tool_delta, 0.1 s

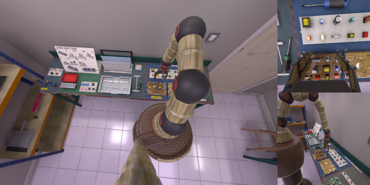R 221 969 534, -1 100 1, 100 1 -9, 88. Base. Camera 1050, 0 93 36, 100 0 0

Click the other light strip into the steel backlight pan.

R506555499499500500500 B500500500
